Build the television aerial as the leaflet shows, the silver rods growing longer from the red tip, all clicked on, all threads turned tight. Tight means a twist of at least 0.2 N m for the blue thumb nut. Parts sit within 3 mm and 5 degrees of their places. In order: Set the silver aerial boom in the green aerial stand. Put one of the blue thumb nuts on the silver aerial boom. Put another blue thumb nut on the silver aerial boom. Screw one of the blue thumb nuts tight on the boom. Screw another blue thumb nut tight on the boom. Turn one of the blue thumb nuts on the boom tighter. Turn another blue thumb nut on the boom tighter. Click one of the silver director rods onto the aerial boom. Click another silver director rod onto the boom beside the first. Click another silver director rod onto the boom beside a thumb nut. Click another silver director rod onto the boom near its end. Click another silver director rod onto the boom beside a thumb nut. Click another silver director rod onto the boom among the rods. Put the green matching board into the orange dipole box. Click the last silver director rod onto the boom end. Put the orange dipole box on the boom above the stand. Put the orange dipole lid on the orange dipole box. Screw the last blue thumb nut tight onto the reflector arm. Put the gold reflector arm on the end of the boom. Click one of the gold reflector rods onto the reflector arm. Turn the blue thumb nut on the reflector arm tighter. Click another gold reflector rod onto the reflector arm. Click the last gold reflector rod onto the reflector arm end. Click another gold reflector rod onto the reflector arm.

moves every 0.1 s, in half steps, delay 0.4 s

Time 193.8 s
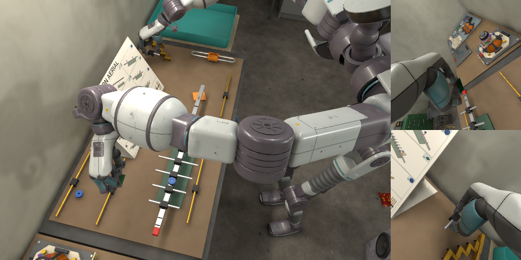C554 R458751551499600500400499492014t520532653i523579654m509555579e582660600 L451711356534594495516500599004t524461633i527429636m509445579e541639339

R545492403t508541484i508460482m500501499
R541492401499498498500
R537496401
R533498399499498498500e450492471
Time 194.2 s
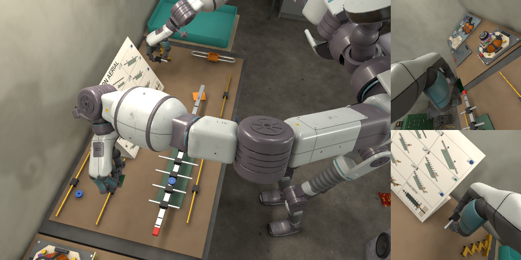C554 R469747531499600500400499492014t520532653i523579654m509555579e582658600 L451711356534594495516500599004t524461633i527429636m509445579e541639339

R530498398e447490469
R528496398500498500500e440492461
R525500397e433494454
R521500394499496498500e430494449
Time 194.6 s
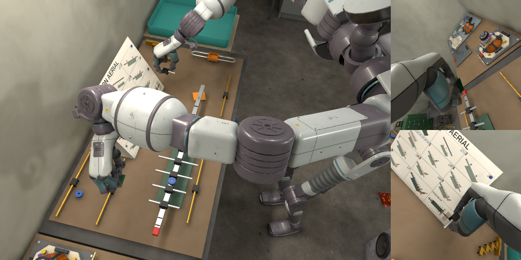C554 R477745509500600500400500491015t522532653i523579655m509556578e574658595 L451711356534594495516500599004t524461633i527429636m509445579e541639339

R519500395e430498441
R518502396e429502435
R514500394e426494430
R517508395500498500500e426500423
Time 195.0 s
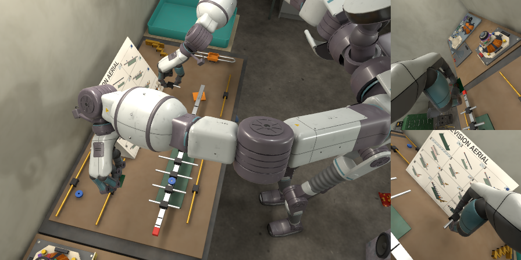C554 R483745487500600500401500489015t522532653i523579655m509556578e560656586 L451711356534594495516500599004t524461633i527429636m509445579e541639339

R511498393e431500420
R508492393e435498413
R512504395500498500500e437504409
R509500394e442506406
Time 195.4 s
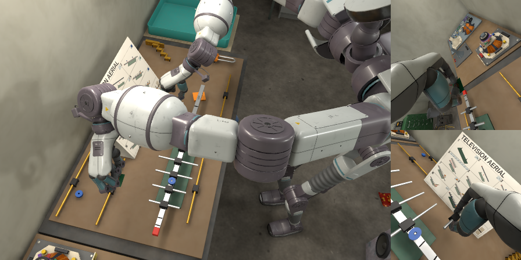C554 R487746464501600500401501488015t522532653i523579655m509556578e544656570 L452712356534594495516500599004t524461633i527429636m509445579e541640339

R507498394500498500500e448504408
R505498395e452504403
R504498393498498501500e458504402
R504500393e462504401
